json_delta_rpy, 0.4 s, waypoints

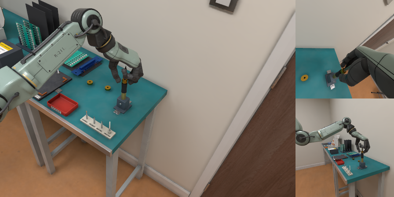R 615 -297 152, 1 1 -100, 43 -90 0, 23, tips 20 35 148, 31 77 149, 9 78 150, -13 49 80. Camera -31 -483 702, 72 10 -69, 25 -96 13

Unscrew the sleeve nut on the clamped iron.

{"arm": {"position": {"x": 1.2, "y": 0.3, "z": -0.7}, "rotation": {"roll": -0.3, "pitch": 0.4, "yaw": -34.2}, "grip": 0.14, "thumb": {"thumb_x": -1.0, "thumb_y": 3.0, "thumb_z": 0.0}, "index": {"index_x": 0.0, "index_y": -4.0, "index_z": 0.0}, "middle": {"middle_x": 0.0, "middle_y": -5.5, "middle_z": 0.0}, "ring": {"ring_x": -0.2, "ring_y": -0.3, "ring_z": -0.4}}}
